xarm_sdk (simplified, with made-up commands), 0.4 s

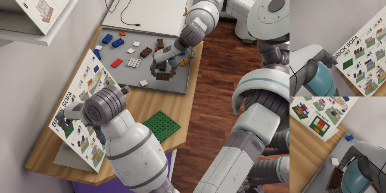R 577 30 70, -1 0 -100, 91 42 -1, 38, tips 22 17 153, 21 96 154, 9 55 79. L 579 605 303, 0 0 -100, -100 0 0, 119, tips 21 14 152, 30 -130 154, 6 -130 154. Base. Camera 107 1064 1183, 32 -58 -75, -87 -49 1
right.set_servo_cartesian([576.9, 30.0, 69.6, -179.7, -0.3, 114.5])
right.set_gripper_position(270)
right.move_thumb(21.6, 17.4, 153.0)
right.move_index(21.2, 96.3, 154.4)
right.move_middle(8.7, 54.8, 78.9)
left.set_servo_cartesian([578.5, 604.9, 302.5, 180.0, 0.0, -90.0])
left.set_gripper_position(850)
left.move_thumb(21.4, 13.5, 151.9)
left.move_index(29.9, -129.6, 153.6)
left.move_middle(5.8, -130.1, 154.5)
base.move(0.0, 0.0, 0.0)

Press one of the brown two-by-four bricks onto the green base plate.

right.set_servo_cartesian([565.7, 53.4, 74.7, -179.7, -0.4, 107.2])
right.set_gripper_position(162)
right.move_thumb(22.2, 26.8, 152.2)
right.move_index(22.4, 86.9, 153.7)
right.move_middle(8.7, 55.1, 78.7)
left.set_servo_cartesian([578.5, 604.9, 302.5, 180.0, -0.1, -90.0])
